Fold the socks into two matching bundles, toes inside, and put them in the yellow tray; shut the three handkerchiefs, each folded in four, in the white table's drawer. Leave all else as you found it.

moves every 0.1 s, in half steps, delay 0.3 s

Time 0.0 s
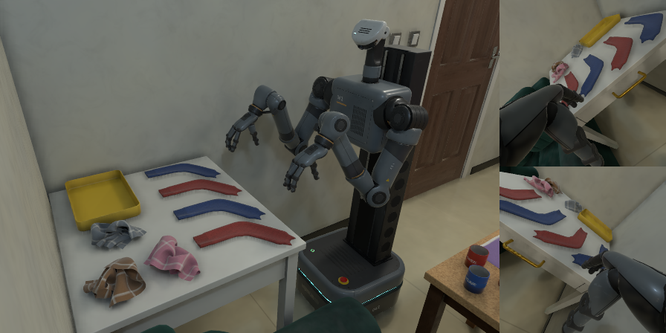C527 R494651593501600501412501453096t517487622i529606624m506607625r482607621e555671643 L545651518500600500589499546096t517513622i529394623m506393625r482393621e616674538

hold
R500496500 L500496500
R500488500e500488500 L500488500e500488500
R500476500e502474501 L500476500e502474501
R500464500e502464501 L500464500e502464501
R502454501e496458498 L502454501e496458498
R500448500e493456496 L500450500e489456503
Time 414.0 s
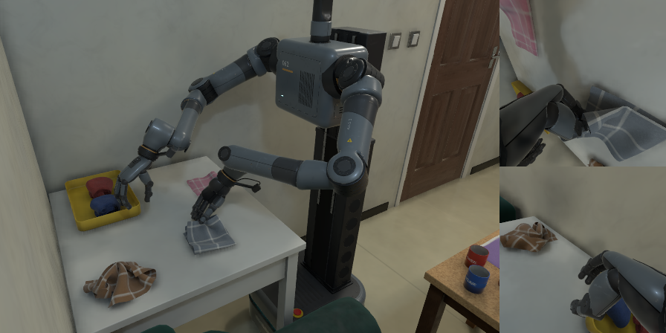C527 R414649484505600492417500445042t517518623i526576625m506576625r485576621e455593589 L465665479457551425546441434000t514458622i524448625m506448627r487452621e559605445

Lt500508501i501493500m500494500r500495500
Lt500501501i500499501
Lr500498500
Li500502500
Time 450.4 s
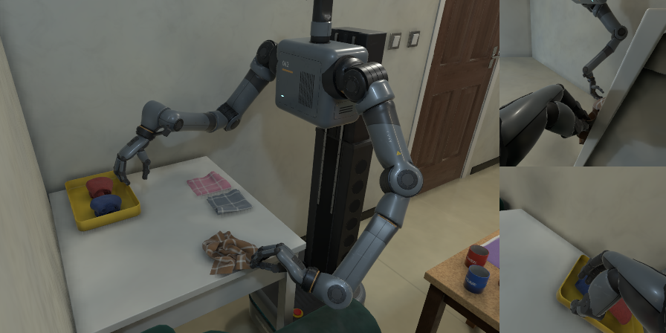C527 R406643508505600492416500445042t517518623i526576625m506576625r485576621e477620594 L507671440412542523527584453000t514457623i524450625m506448626r487452620e601619463

hold
hold
hold
hold
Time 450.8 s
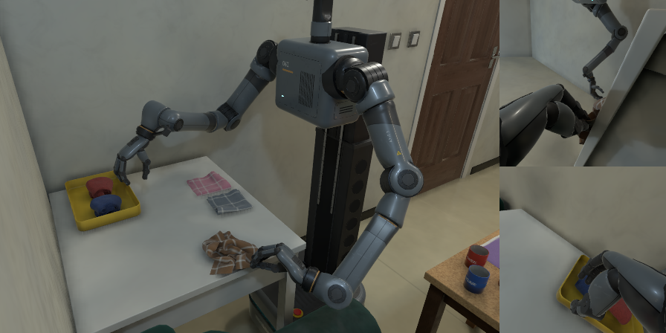C527 R407643508505600492416500445042t517518623i526576625m506576625r485576621e477620594 L507670440412542523527584453000t514457623i524450625m506447626r487453620e602619463

hold
hold
Lm500515492
hold
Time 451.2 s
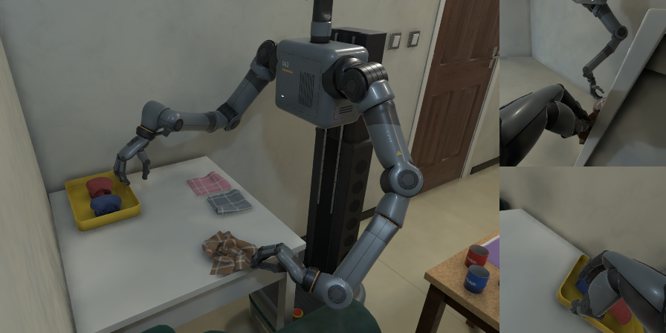C527 R406643508505600492416500445042t517518623i526576625m506576625r485576621e477620594 L507670440412542523528584453000t513457623i524450625m506448625r487453620e602619463

hold
hold
hold
hold
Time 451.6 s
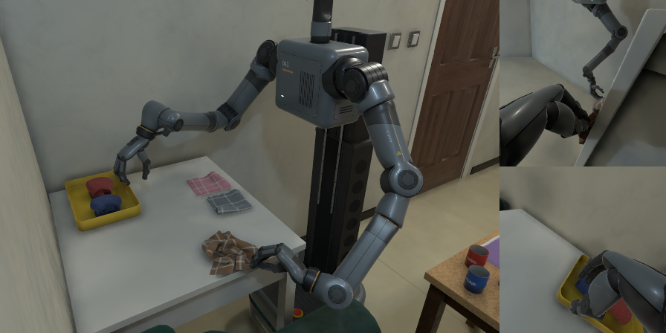C527 R406643508505600492416500445042t517518623i526576625m506576625r485576621e477620594 L507671440412542523528584453000t513456623i524451625m506448626r487453620e602619463

R504498498498500499500 L500482500497500498500
R508494495495500497500 L500464500494500494500
R515492491491500492500 L500448500492498490500
R522492483486500489500 L499438502489496484500
